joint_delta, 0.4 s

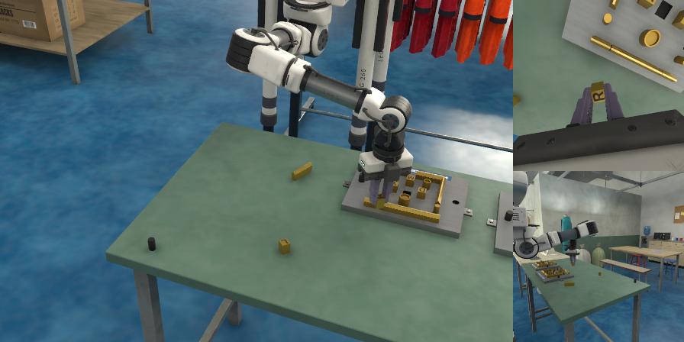R joints 10 105 -99 101 103 -79 51, 630 328 97, 0 -1 -100, -62 78 -1, 19. Torso joints 668. Base. Camera 1742 478 927, -76 -31 -57, -39 92 1

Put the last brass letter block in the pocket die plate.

R446493523598484498318481 B500500500
